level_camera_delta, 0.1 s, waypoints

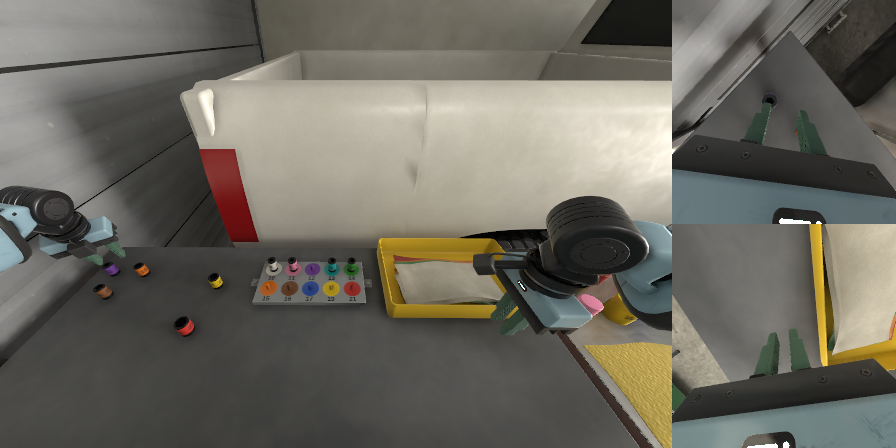R 295 386 192, 0 100 -1, 0 1 100, 15. L -597 443 397, -16 95 25, 84 -1 54, 37. Base. Head 0 40. Camera 514, 0 64 77, 100 0 0

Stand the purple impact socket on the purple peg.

R499500500 L473502501500497501500 B500500500 E500500
